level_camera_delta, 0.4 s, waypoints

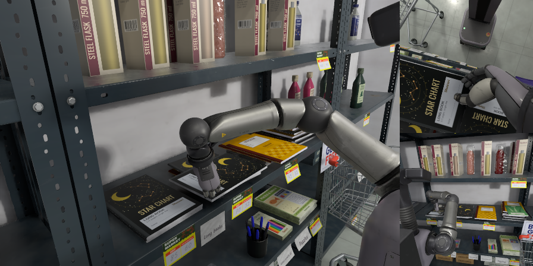R 13 375 691, -1 56 83, 25 81 -54, 27, tips 13 19 104, 18 60 105, 3 59 105, -10 60 102. Base. Camera 459, -2 32 95, 100 5 0

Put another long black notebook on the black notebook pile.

R506516468506548522501t500500500m500500500r500500500 B500500500
